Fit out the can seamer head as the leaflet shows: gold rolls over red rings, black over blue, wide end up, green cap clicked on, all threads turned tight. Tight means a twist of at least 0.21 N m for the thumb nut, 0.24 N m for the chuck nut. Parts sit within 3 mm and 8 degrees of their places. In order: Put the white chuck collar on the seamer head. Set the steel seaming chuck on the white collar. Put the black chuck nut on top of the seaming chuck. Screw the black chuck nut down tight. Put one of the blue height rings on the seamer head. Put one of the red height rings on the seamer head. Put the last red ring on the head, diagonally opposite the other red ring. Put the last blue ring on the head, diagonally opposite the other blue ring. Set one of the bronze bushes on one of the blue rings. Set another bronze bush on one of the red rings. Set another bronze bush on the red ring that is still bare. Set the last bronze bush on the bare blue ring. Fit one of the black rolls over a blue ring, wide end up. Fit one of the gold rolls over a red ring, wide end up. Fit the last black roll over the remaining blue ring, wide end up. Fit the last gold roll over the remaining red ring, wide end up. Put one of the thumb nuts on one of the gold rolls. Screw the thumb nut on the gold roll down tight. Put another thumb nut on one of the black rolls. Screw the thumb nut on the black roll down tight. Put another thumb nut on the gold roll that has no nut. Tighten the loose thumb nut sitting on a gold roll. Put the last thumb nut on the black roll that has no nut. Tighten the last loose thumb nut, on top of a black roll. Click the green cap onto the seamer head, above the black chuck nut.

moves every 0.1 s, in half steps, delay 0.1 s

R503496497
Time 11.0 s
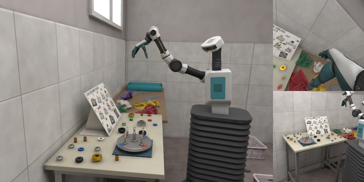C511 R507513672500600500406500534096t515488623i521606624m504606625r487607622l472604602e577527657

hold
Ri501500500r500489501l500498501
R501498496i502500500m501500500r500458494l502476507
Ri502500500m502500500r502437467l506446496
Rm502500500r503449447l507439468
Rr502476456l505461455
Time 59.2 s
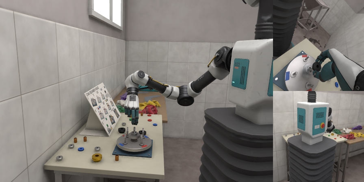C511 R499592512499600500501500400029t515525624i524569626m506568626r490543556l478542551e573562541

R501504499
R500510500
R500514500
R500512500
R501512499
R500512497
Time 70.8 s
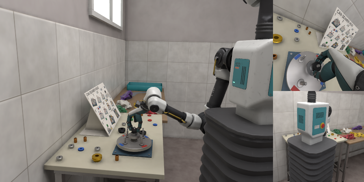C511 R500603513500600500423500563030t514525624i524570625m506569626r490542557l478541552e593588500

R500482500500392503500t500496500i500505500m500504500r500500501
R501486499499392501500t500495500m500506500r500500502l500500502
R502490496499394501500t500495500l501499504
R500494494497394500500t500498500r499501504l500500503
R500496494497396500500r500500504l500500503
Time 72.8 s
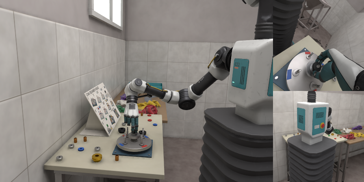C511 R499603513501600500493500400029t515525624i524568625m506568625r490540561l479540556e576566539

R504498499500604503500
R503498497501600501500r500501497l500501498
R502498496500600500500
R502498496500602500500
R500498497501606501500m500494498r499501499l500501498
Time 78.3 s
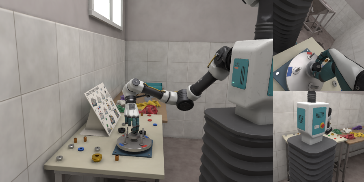C511 R500604513501600499514499401029t516524624i523568625m506569625r490540564l479539558e570567534

R501496499r500500497l501500498
Ri500495499l500500498
R501496499501514499500t499511498r500500497l500500498
R501498499501556499500
R501498499501596499500r500500497l500501498
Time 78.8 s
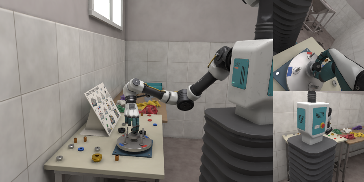C511 R500604513500600500512500401029t516525624i524568625m506569625r491540561l479539555e571567535

R503496500501608501500
R501498499500604503500
R500498497500602503500t502510498r499501498l500501498
R500498497500602500500
R500498497500602500500
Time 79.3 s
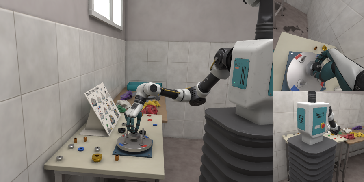C511 R500603513500600500426500433029t514525624i524568625m507570625r490541557l479541552e594566546

R500498497501604501500r500502499l500501499
R500498497501606501500
R499498499501606499500
R499498499501606499500
R499498499501612499500
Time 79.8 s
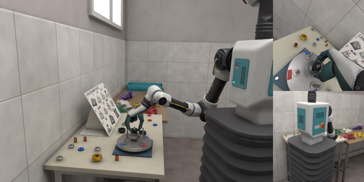C511 R500603513500600499402500517029t515525624i524568625m507569625r490542556l478542551e597585515

R500498497503610497500t501509498m500495499
R500494497503544497500t500504499i499498499m500498499
R501488499501456499500t500499500i500501500m500501500
R501486501501400499500t501497500i500503500m500503500
R503484500501390501500t500496500i501505500m500505500
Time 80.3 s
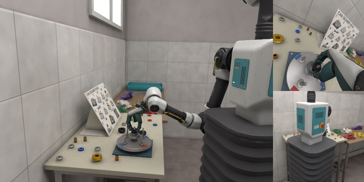C511 R499603513500600499416500554031t516523625i524568625m506569625r490543556l478542550e593588503

R503490497500392500500t499496500i500506500m500505500r500500503l500499503
R502494493499392499500r500499503
R502496493499392499500r500498507l501498506
R500498494497396500500r500499504l500499503
R500498497497400500500t499506500i500497500m500496500r500499507l501499506
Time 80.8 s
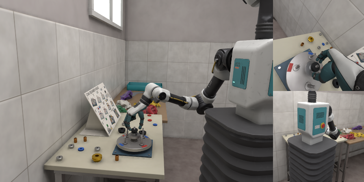C511 R500601513500600501407501463042t516518625i524575625m507575625r490541560l478541554e597571541

R499498499497402500500i500490500m500495500
R499498499497400500500t500506500i500495500m500495500l501499503
R499502499497396500500t500505500i499495500m499500500
R500506497499390499500t500501500i499498500m500499500
R500506497499416499500t500505499i499495499m500497499r500500499l500500499
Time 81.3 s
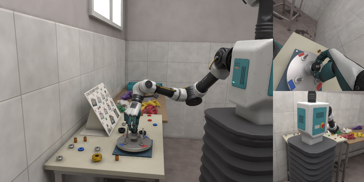C511 R500602513500600501468501405032t515524625i524570626m506571626r490540566l479539560e583564545

R500502497499500499500t500509497i499494498m500494498r500500497l500500497
R501500499500576500500t500512497i499494499l501500497
R504498499500604500500r500500497
R503498497500606500500r500500497l501501497
R502500496500604500500t502510498m500495499r500500497
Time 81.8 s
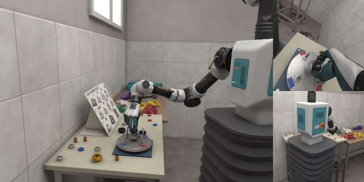C511 R500604513501600500461501408029t514526624i524569626m506570625r490540563l479539557e584564545

R499500496501602501500t502509498r500500497l500500498
R499500496501602501500r500500497l500500498
R500498497501606501500
R500498497500608500500t502510498r500501497l500501498
R499500499500610500500
